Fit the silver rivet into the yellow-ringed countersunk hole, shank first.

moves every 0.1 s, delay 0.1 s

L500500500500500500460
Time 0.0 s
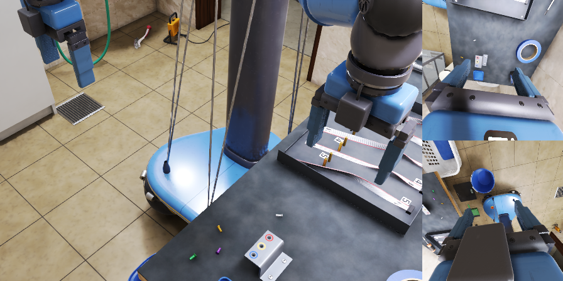C544 R438603401500600500426500567094e452559478 L546604350500600500574500433094e543571426

L498501503500504500460
L495502508500511500460
L490508515500520500500
L486518520500528500460
L485531522500533500460
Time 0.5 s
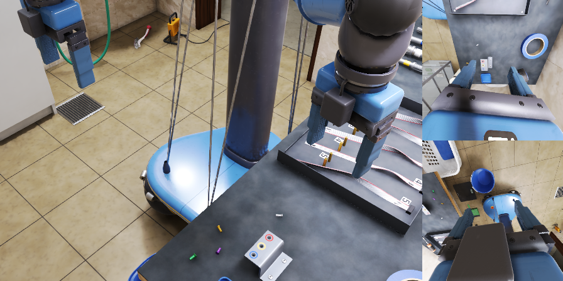C544 R438603400500600500426500567094e452559478 L543607355500600500557500418064e542572430

L487543520500533500471
L489552517500531500500
L491555513500528500500
L493551510500523500500
L495543507499517501500
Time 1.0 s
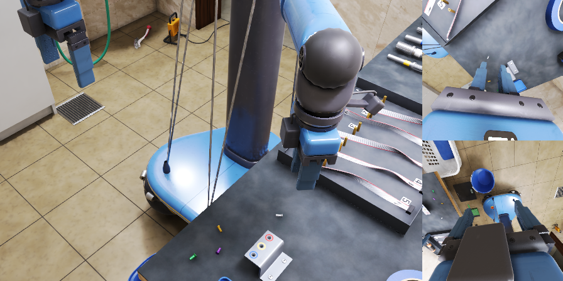C544 R438603401500600500426500567094e452559478 L537633364500600501502501400028e540575443

L497533505499512501500
L498523504500508500500
L499514502500505500500
L499508501499503500500
L500503500
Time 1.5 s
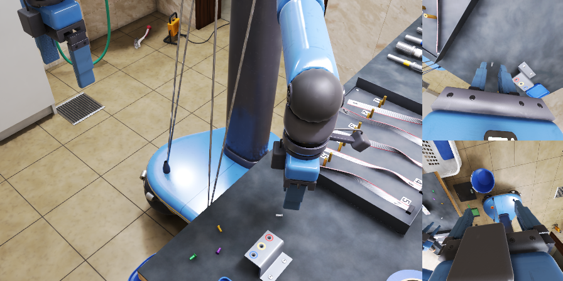C544 R438603401500600500426500567094e452559478 L536648366500600500484500401028e540576445

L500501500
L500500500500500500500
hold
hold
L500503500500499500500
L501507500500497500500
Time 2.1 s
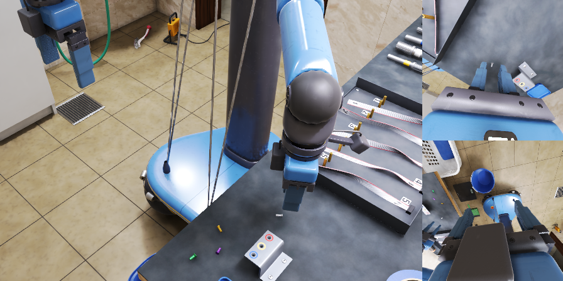C544 R438603401500600500426500567094e452559478 L535649366500600500483500401028e540576445

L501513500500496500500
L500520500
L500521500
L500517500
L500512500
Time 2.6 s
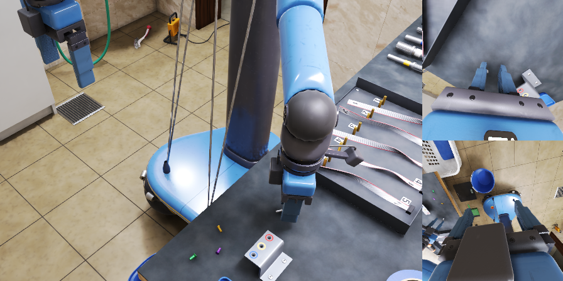C544 R438603401500600500426500567094e452559478 L536658366500600500487500401028e540575443

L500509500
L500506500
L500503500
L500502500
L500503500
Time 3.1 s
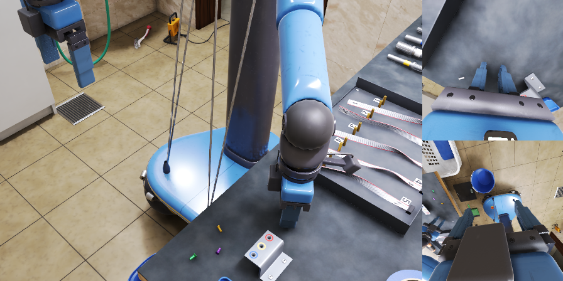C544 R438603401500600500426500567094e452559478 L536661366500600500487500401028e540575441

hold
hold
L500499503500497500500
L499495505500492500500
L497492507500482500500
L496492510500473500500
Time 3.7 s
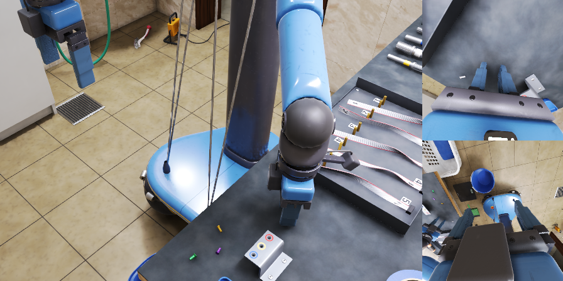C544 R438603400500600500426500567094e452559478 L535661367500600500493500400028e540575443

L496494513500469500500
L495495514500467500500
L495496515500467500500
L495497514500468500500
L494498514500468500500
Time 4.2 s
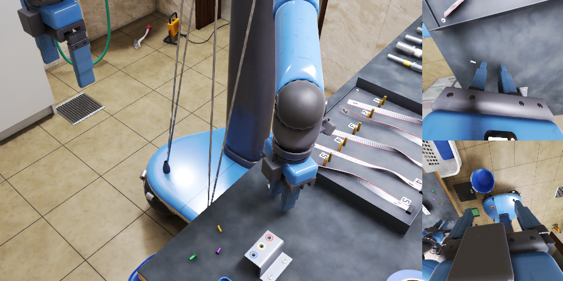C544 R438603401500600500426500567094e452559478 L533657374500600500549500413028e540576451

L494499515500467500500
L495500514500467500500
L496500514500467500500
L496501512500468501500
L496502511500468501500
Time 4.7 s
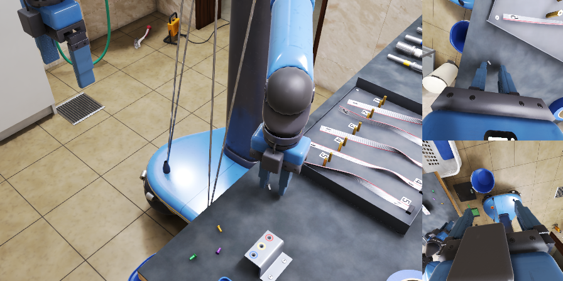C544 R438603401500600500426500567094e452559478 L530657382501600500591499458028e541577458

L496502509500467500500
L497503508500468500500
L498503506500475500500
L498504505500482500500
L499506505500491500500
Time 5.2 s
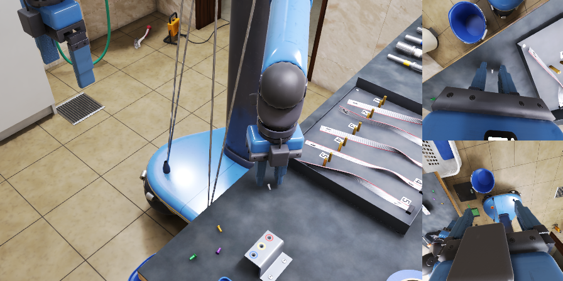C544 R438603401500600500426500567094e452559478 L528658387500600500599500515028e542577462

L499507503
L499505502
L500503501
L500502500
L500501500
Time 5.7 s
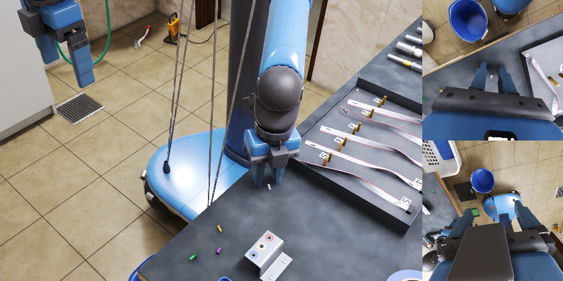C544 R438603401500600500426500567094e452559478 L528661388500600500597500523028e542577463

L500501500
hold
hold
L501501499
L501500499500500500472
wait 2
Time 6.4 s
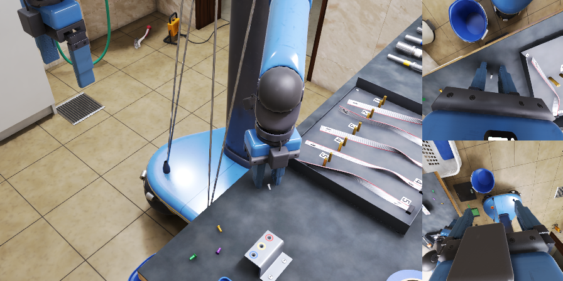C544 R438603401500600500426500567094e452559478 L528661388500600500597500523028e542577462

hold
hold
hold
L500499500
L500494500
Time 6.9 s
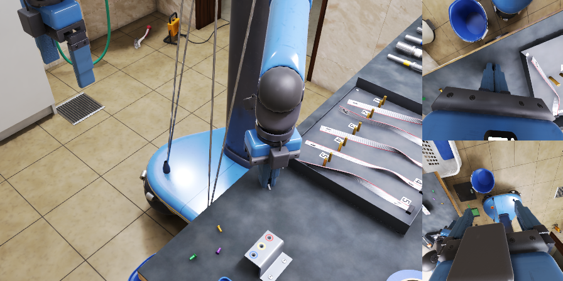C544 R438603401500600500426500567094e452559478 L528661388500600500597500523006e542577462

L500488500500501500500
L500486499497507499500
L500487498494515499500
L500488497492521498500
L499489496490524496500
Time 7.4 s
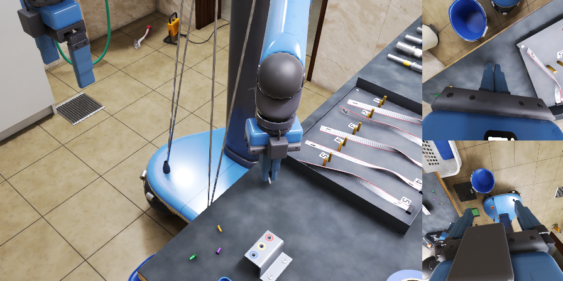C544 R438603400500600500426500567094e452559478 L528655387501600494600500507006e543576466

L498489496490525495500
L499490495490525494500
L498491494490525493500
L497492494491525492500
L497492493491524491500
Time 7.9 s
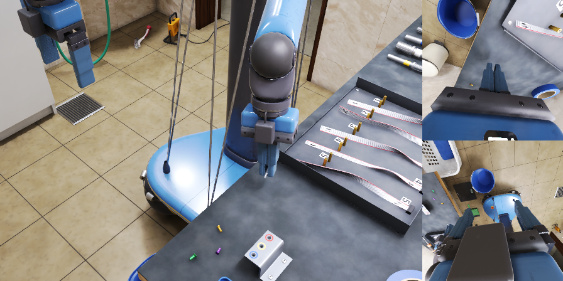C544 R438603401500600500426500567094e452559478 L527649384504596474591486461006e545575474

L497493493491524491500
L496493492491524490500
L496494492491523489500
L495494491491523487500
L495495491491523486500
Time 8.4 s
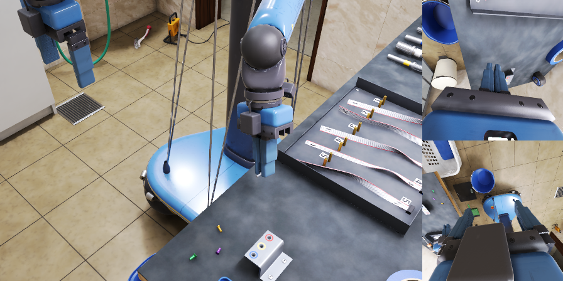C544 R438603401500600500426500567094e452559478 L525646380506589455560461430006e548574478

L495496492491522486500
L495496491491521485500
L495496490492520484500
L494496490492520484500
L494497490492520483500
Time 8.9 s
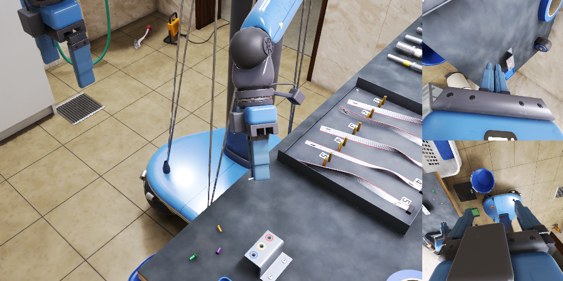C544 R438603401500600500426500567094e452559478 L522644375509578439513438423006e551574479

L494497491492519482500
L494498490492518481500
L493498490492517480500
L493498490492516479500
L494498490492516479500
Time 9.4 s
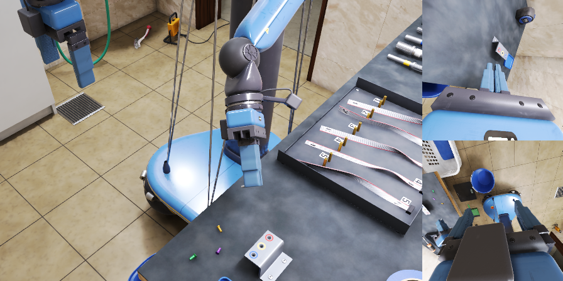C544 R438603401500600500426500567094e452559478 L518642369511564424463432437006e552574476

L494498490493515479500
L493499491493514478500
L493500491493513477500
L493500490493512477500
L494500490493511476500
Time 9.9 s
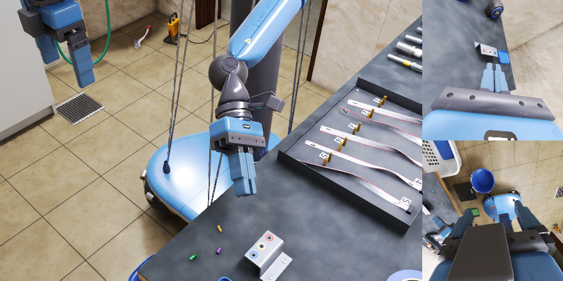C544 R438603401500600500426500567094e452559478 L514642364512548413422450462006e551575471

L494500491493511476500
L494500492493510475500
L494500492493508475500
L495500492493507478500
L496501493494505483500
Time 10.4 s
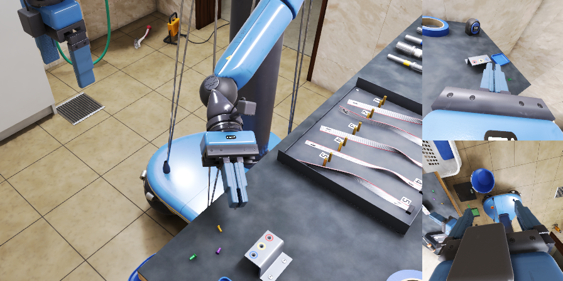C544 R438603401500600500426500567094e452559478 L511642358514529405402489483006e545576463

L496502494493502490500
L495502494491500496500
L496501496493500499500
L497500497497500500500
L499500499499500500500
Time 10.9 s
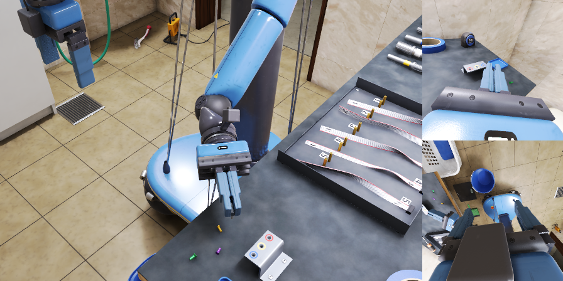C544 R438603400500600500426500567094e452559478 L509643356514514402401500486006e538577454

hold
hold
hold
hold
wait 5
L505500496
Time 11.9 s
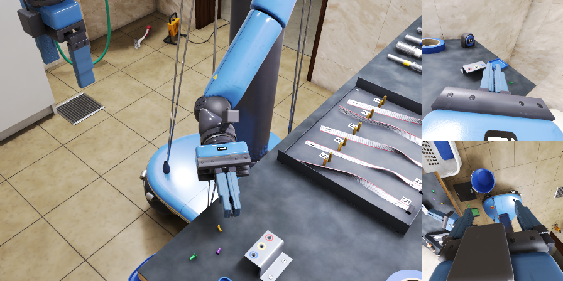C544 R438603401500600500426500567094e452559478 L509643355514514402401500486006e537576454

L511500491
L517500485
L521501482
L520502483
L515503487
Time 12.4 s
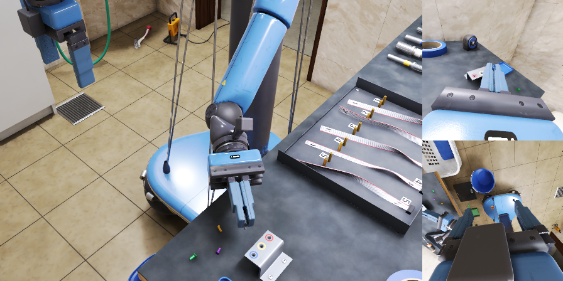C544 R438603401500600500426500567094e452559478 L515643349514514402401500486006e537576452

L510504491
L507505494
L504504497
L501503499
hold
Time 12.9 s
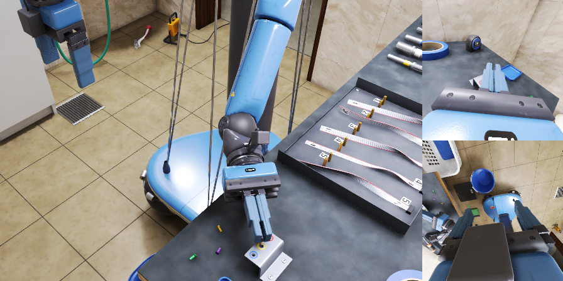C544 R438603401500600500426500567094e452559478 L521646344514514402401500486006e536576448

hold
hold
L500500500
L500501500
L500502500
L500502500
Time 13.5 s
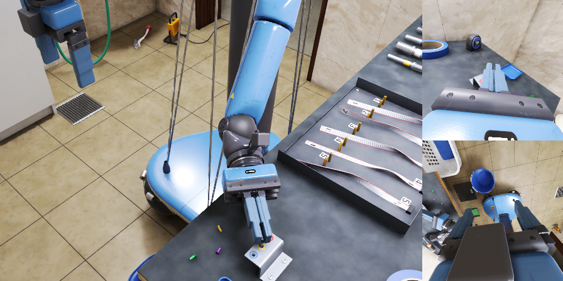C544 R438603401500600500426500567094e452559478 L521647344514514402401500486006e535576446

L500502500
L500502500
L500502500
L500502500
L500503500
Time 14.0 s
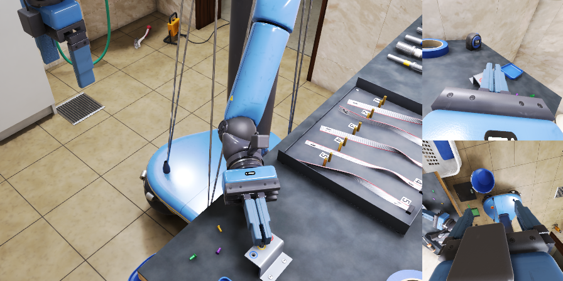C544 R438603401500600500426500567094e452559478 L521648344514514402401500486006e534575444

L500503500
hold
hold
hold
L500500500499500500514
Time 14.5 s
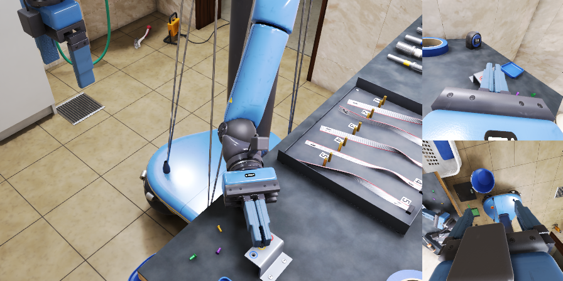C544 R438603401500600500426500567094e452559478 L521649344514514402401500486006e533575443

hold
hold
hold
hold
hold
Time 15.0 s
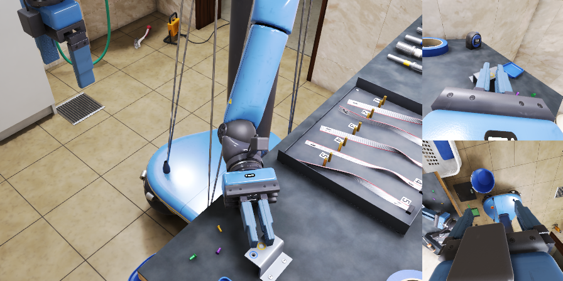C544 R438603401500600500426500567094e452559478 L521649344514513402401500486020e533575442

L500497501500500500540
L500491502
L500485506
L498477512
L497475519
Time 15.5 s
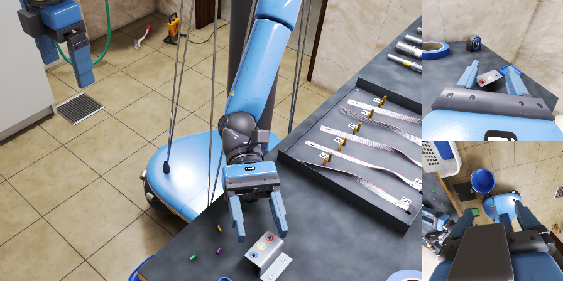C544 R438603400500600500426500567094e452559478 L521644346514513402401500486060e536576448

L497477523
L497482522
L498488516
L499493509500500500500
hold
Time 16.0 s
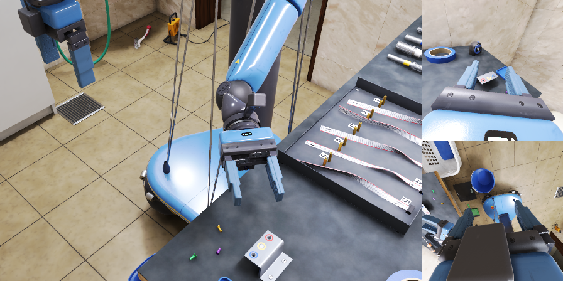C544 R438603401500600500426500567094e452559478 L519634356514514402401500486060e546576465

hold
hold
hold
hold
hold
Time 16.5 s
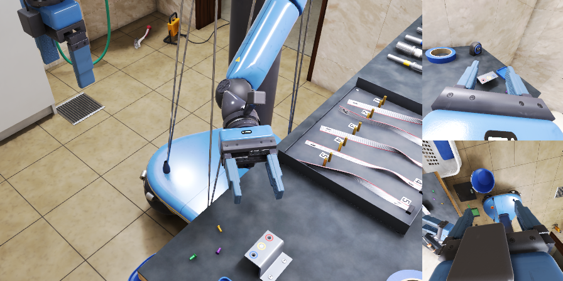C544 R438603401500600500426500567094e452559478 L519634357514514402401500486060e546576466

hold
hold
hold
hold
hold
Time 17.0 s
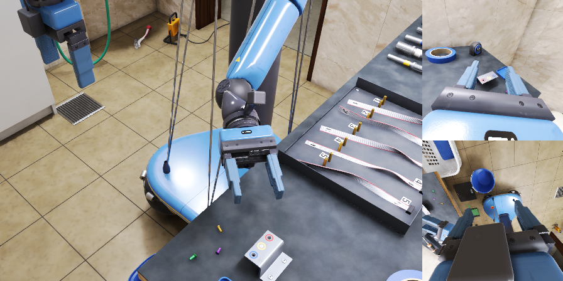C544 R438603401500600500426500567094e452559478 L519634357514514402401500486060e546576466

done
